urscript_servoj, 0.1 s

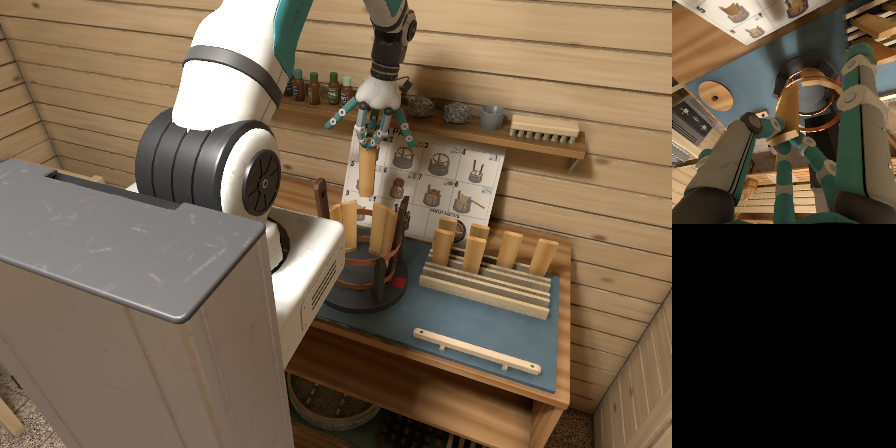R joints 1 43 86 9 59 160, 637 21 340, -13 14 -98, -97 -24 9, 7, tips 0 -12 146, 100 -32 140, 6 9 146, -6 9 146, -100 -32 140. Torso joints 875. Base. Camera -260 -273 819, 73 31 -61, 38 -92 -1
servoj([0.0260, 0.7482, 1.5072, 0.1621, 1.0225, 2.7839])
rq_move(244)
set_thumb([0.000, -0.012, 0.146])
set_index([0.100, -0.032, 0.140])
set_middle([0.006, 0.009, 0.146])
set_ring([-0.006, 0.009, 0.146])
set_little([-0.100, -0.032, 0.140])
set_torso([0.875])
set_base([0.000, 0.000, 0.0000])

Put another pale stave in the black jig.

servoj([0.0248, 0.7461, 1.5117, 0.1716, 1.0171, 2.7985])
rq_move(229)
set_thumb([0.000, 0.016, 0.124])
set_middle([-0.008, -0.013, 0.127])
set_ring([0.007, -0.015, 0.126])
set_little([-0.100, -0.033, 0.140])
set_base([0.000, 0.000, -0.0002])
